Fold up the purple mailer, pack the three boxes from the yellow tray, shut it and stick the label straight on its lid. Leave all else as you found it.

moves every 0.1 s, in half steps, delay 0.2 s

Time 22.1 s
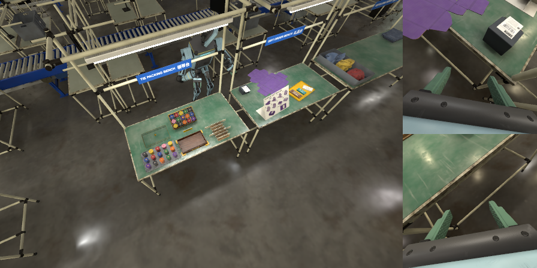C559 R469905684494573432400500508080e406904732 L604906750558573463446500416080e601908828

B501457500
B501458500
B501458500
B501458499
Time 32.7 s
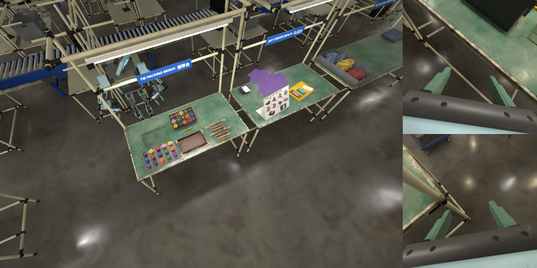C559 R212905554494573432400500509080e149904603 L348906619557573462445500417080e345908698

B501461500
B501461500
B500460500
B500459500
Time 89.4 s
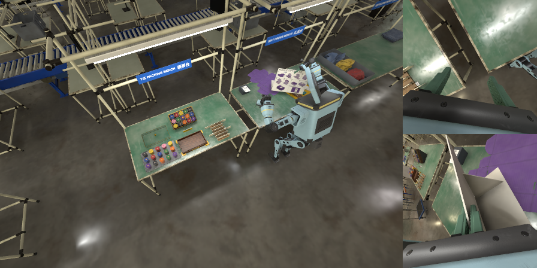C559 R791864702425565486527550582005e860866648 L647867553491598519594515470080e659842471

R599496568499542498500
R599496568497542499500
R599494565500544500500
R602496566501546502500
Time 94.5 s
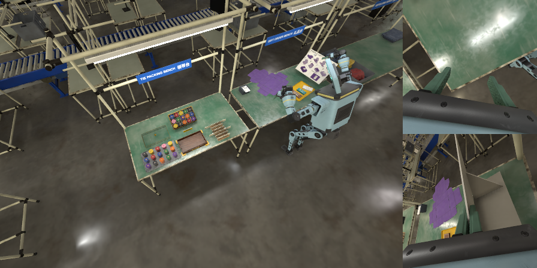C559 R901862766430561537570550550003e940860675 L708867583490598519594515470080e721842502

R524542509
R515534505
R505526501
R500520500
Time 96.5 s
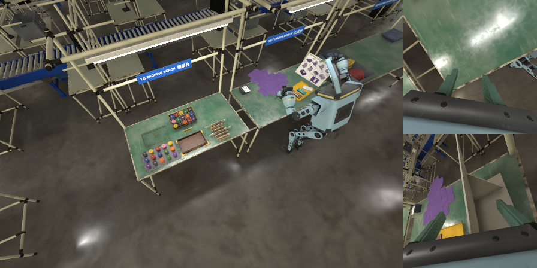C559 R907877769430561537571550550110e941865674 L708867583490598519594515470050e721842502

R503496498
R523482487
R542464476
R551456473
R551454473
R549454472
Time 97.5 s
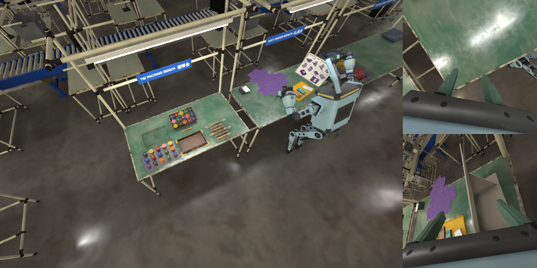C559 R921863760431562537571549550110e950860670 L709867583491598519594515470050e721842502

R419504443511464464500e498502501 L554534559508526493500
R419524443504468466500e493504504 L556532558509524495500
R424538447499474470500 L555528556507524496500
R425550453497480474500 L555528556505524497500
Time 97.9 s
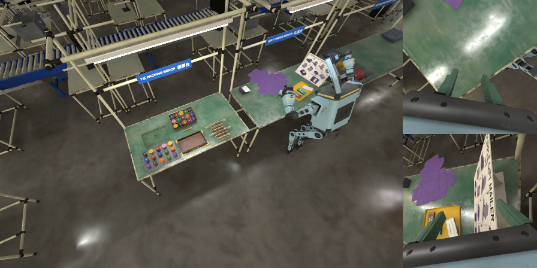C559 R908860750439573530566525571110e952861669 L719873594498597525589513455050e718844507

R425558457495484475500 L554530559505524497500
R427562461496486477500 L553530557506522499500
R428564463494486478500 L555530556506520499500
R430566466494490481500 L555530556507520501500
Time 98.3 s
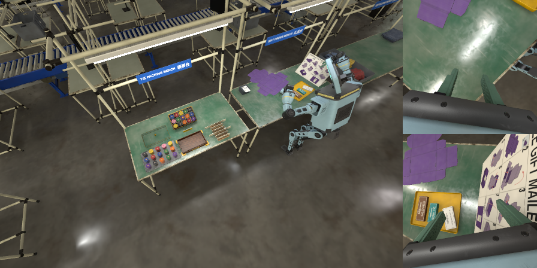C559 R891870739452585520558513581110e948865670 L731879606506596529580513441050e714847518

R430566471495492482500 L553530557507522501500
R431568472497494483500 L555530556507522501500e492520562
R431568472497494483500 L557528555507520501500
R433568476496496484500 L556528553508520502500
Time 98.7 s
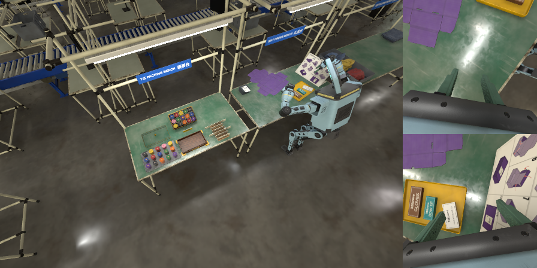C559 R876884732464592514552508585110e941870673 L743886619511594532569516430050e711853531

R432568477496496484500 L556530553508522502500
R433570479496496484500 L555532552508520502500
R433570479496496484500 L556530551509520504500
R431572480497498486500 L558530550509520504500
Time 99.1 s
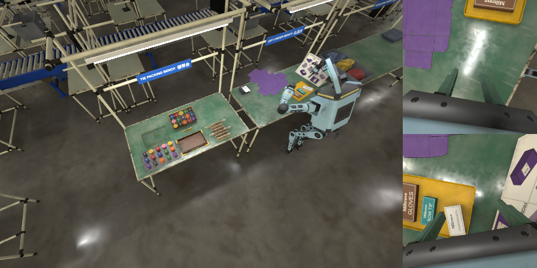C559 R861899726476596510550503587110e930876675 L755892630515592535557521421050e711858545

R436566481498498488500 L554528547511520503500
R461540488498500492500 L535518529508512502500
R486512496 L512506509
R500498500500500500500 L502500499
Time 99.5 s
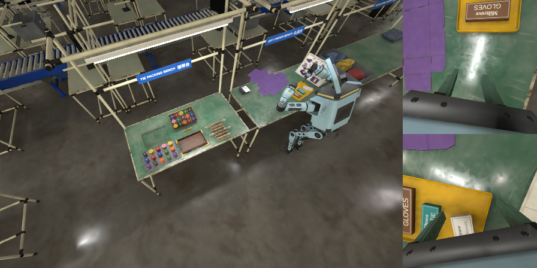C559 R849912722485599507549501587110e916881676 L766898640518591538546527415050e713864559

hold
hold
hold
hold
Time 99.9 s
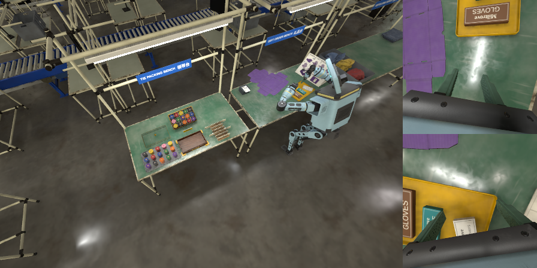C559 R845916721488599507548500587110e914881676 L769900642518590540543529414050e713865560

R498500501 L499500498
hold
hold
hold
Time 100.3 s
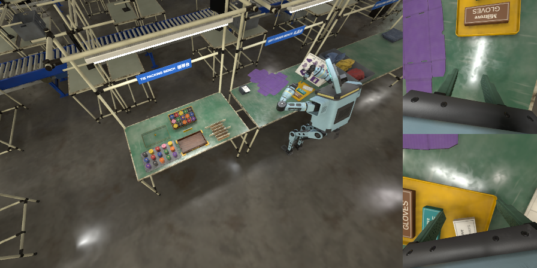C559 R845916721488599507548500587110e914881676 L769900642518590540543529415050e713865560

B500501500
B500504500
R500500500 B500509500
B500514500
B500518500
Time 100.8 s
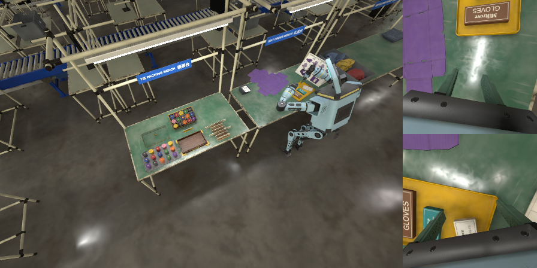C559 R844916721488599506548500587110e913881676 L768900642518590540543529415050e713865559

L497500499 B499522499
B499526499
B499529499
B500532500
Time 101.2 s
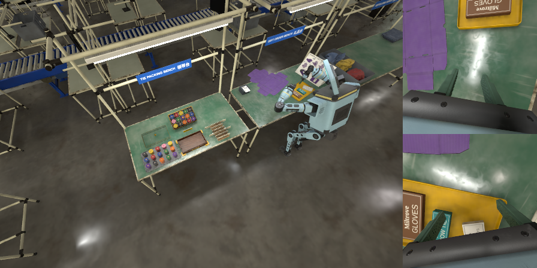C559 R837916717488599506549500587110e907881672 L760900638518590540543529414050e706865556

B500534499
B499536499
B499537499
B499538500
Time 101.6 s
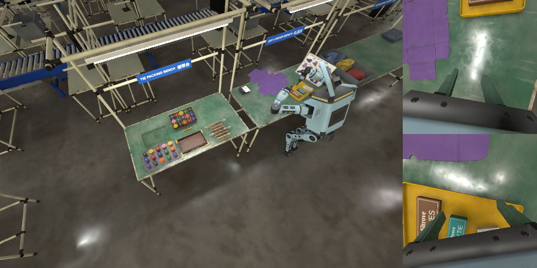C559 R827916712488599507549500587110e895881666 L750900633518590540543529414050e694865550

B500539499
B500538499
B499537499
B499535500
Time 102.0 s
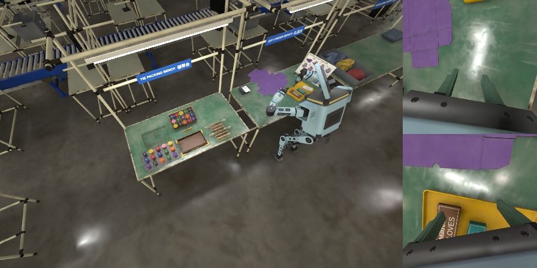C559 R811916703488599507549500587110e881881659 L734900624518590540542529414050e680865543

B499533499
B500530499
B500527499
B500524500
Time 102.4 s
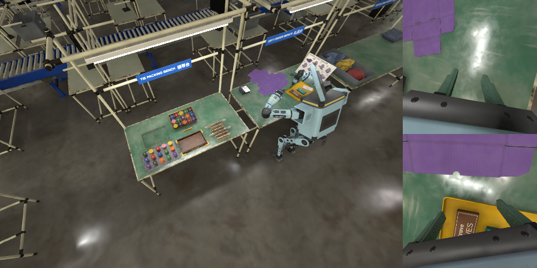C559 R798916696488599507549500587110e868881651 L720900618519590540542529414050e666865536

B499520500
B499516500
B500511500
B500506500
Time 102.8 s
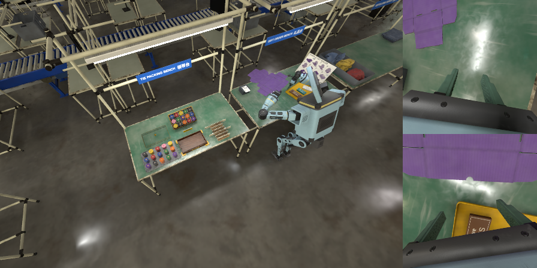C559 R790916692488599507549500587110e859881647 L712900614519590540542529414050e657865532

hold
hold
hold
hold
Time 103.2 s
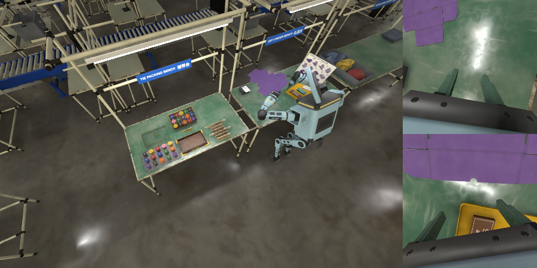C559 R787916691488599507549500587110e856881645 L710900612519590540542529414050e654865530

hold
R501524497500498500500
R500548496
R501562495500498500500
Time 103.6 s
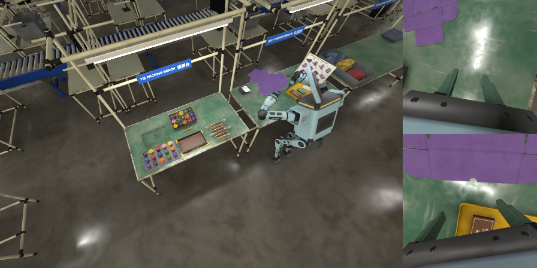C559 R787916691488599507549500587110e856881645 L710900612519590540542529414050e654865531

R501558495500498500500
R507558496500498500500
R515552498
R524532498
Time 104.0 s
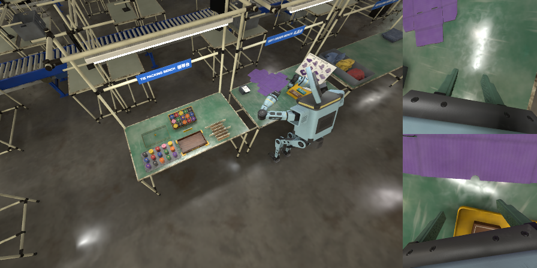C559 R788929690488599506548500588110e857886643 L710900612519590540542529414050e654865531

R528512496
R528500496
R528500496
R517498497
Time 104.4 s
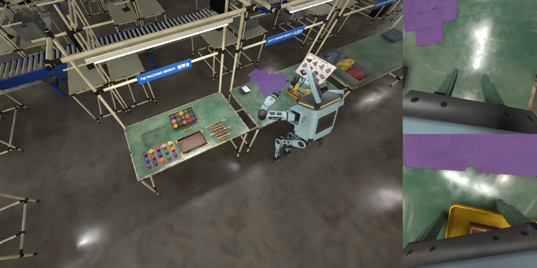C559 R793934689488599507547500588110e861889641 L710900612519590540542529414050e654865531

hold
hold
hold
R520500495 L479500484
R543500491 L458500471
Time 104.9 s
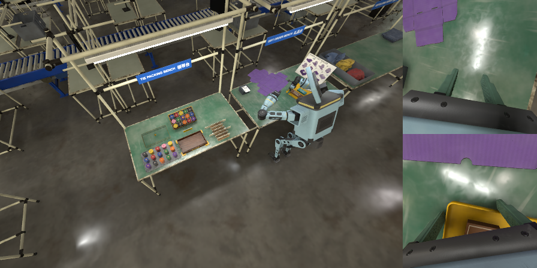C559 R796934689488599506547500588110e865889640 L710900612519590540542529414050e654865530

R558500488 L450500464
R556500489 L450500464
R554500490 L448500465
R552500491 L448500465
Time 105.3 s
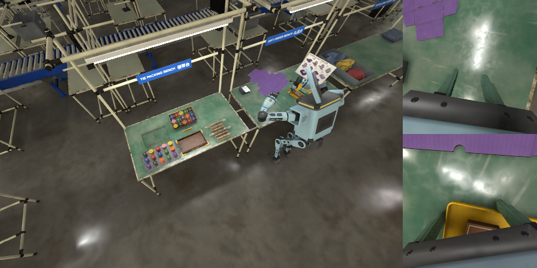C559 R803934687488599507547500588110e871889638 L703900607519590540542529414050e652863521

R551500489 L451500466
R553502488 L451500466
R554502490 L451500466
R550500490 L453500467
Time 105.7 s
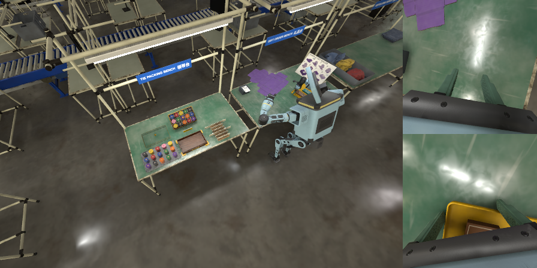C559 R814934685488599507547500588110e882887634 L692900600519590540542529414050e652859508

R525492495 L472500479
R494480501 L489500493
R468456509
R452440516502502503500e466486529
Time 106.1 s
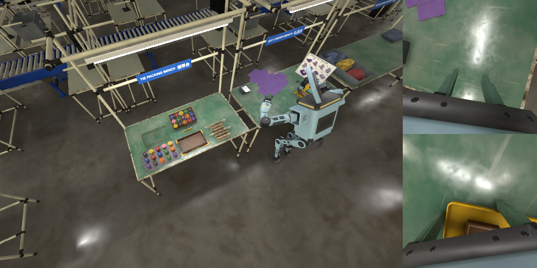C559 R824934683487599507547500588110e890885631 L683899593519590540542529414050e653855498

R434452533508504509500
R421480552512508516500
R413496561515510522500
R413498566517510522500
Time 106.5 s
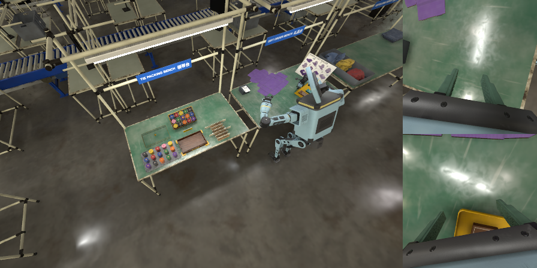C559 R814923687484598509549500587110e883883636 L683900593519590540542529414050e653855497

R412496564517510522500
R412494564517510522500
R412494564515510522500
R413494566516510523500
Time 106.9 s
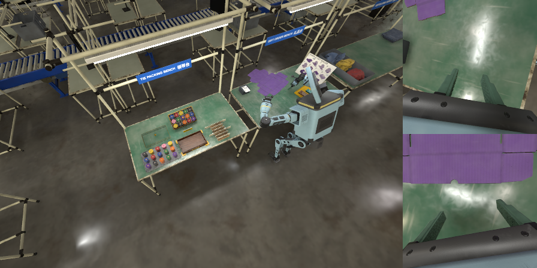C559 R795923701471593521555499584110e869887640 L683900593518590540542529414050e653855497

R413494566517512522500
R413494566517512522500
R413494566517510522500
R420494562516510521500
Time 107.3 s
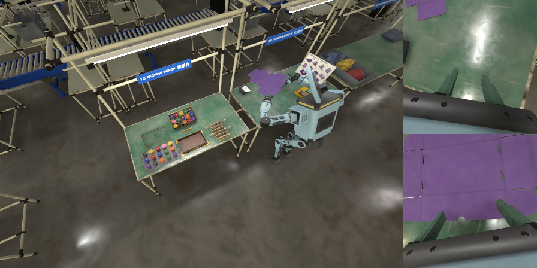C559 R777921714458585533561499579110e854888642 L683900593518590540542529414050e653855497

R450498538510506513500
R482498513
hold
hold
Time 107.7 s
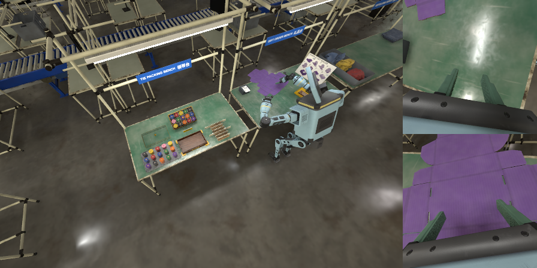C559 R761920725450575544566500575110e839886643 L683900593518590540542529414050e653855497

hold
hold
L501500502
L503500501
hold
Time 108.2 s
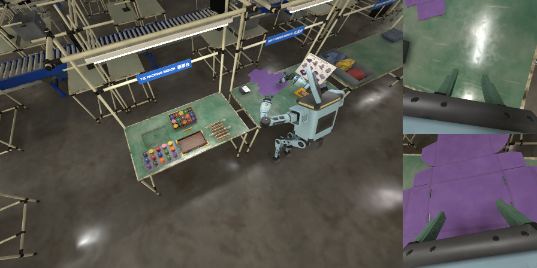C559 R761920725450574544566500575110e839886643 L683900593519590540542529414050e653855497

hold
hold
R501536502
R501568502
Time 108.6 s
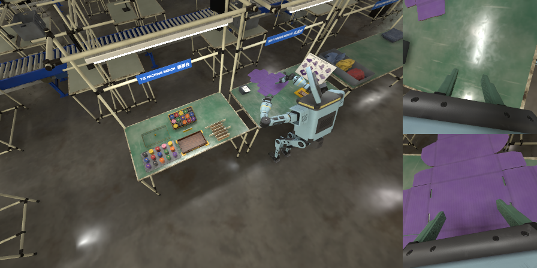C559 R761920725450574544566500575110e839886643 L683900593519590540542529414050e653856498

R499568498
R498538501
R500528500
R500528500
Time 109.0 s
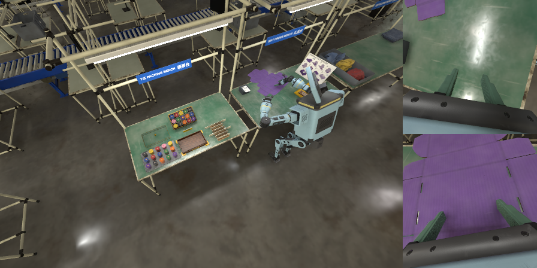C559 R761931726450574544566500575110e837889641 L683900594519590540542529414050e653856498

R501524497
hold
R501526497
hold
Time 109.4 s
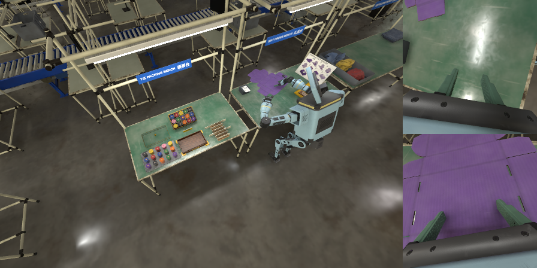C559 R761933726449573545566500575110e836890640 L683900593518590540542529414050e653855498

hold
R501520497
R499514494496502498500
R491514473495508496500e510510497
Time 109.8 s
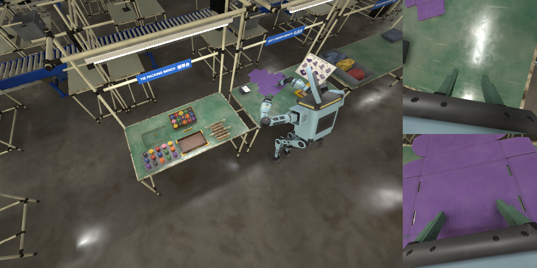C559 R761933726449573546566500575110e836890640 L683900593518590540542529414050e653856498

R482514448492516493500
R476514433491518492500
R474514430492518493500
R474514430492518493500
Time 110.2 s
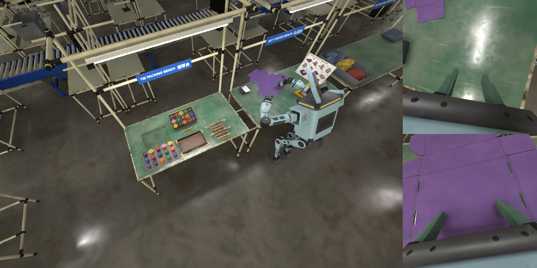C559 R759933720454575547572500570110e838892640 L683900593519590540542529414050e653856498

R475514431492520493500
R473514432490520494500
R473514432490518494500
R472514431490518494500
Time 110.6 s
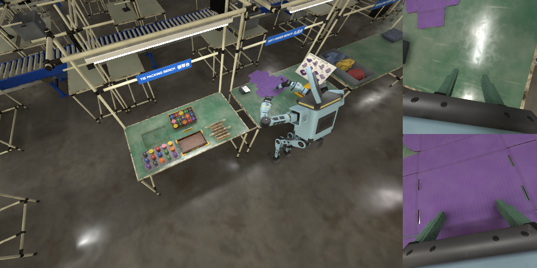C559 R753933706464579549581500559110e837896636 L683900593518590540542529414050e653856498

R472514431490518494500
R473514432490518494500
R470512432488518495500
R470512432488520495500
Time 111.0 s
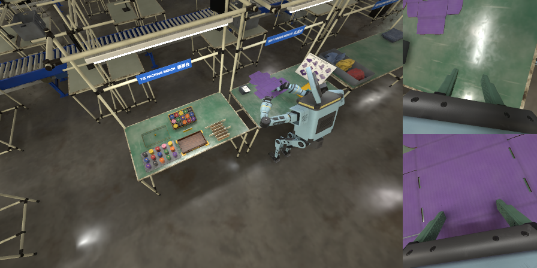C559 R749933695472582550587500550110e832900633 L683900593518590540542529414050e653855498

R473512437488518495500e463506484
R483512459492512498500e478502490
R494512481
hold
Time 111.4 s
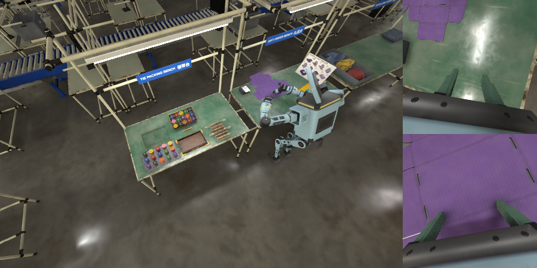C559 R742933681481586548593500537110e825902629 L683900593519590540542529414050e653856498

hold
R488512470495502499500
R477512444492506498500
R469512430489506497500
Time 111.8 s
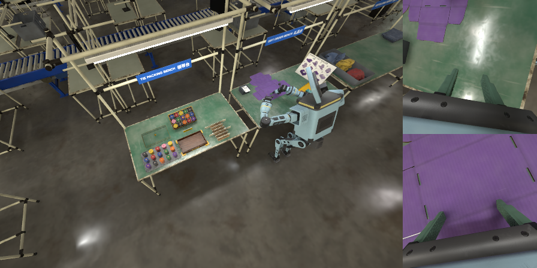C559 R742933680482586548593500536110e824901628 L683900593518590540542529414050e653855498

R469512433489506497500
R470512432489506497500
R470512432489508497500
R471512433489506497500
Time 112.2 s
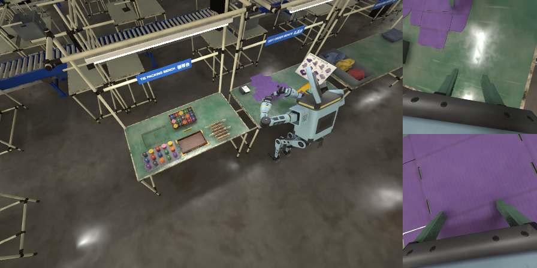C559 R737933668485588544595500532110e818903624 L683900593518590540542529414050e653855498

R470512432489506497500
R469512433489506497500
R468512431489506497500e466500473
R468512431490506499500
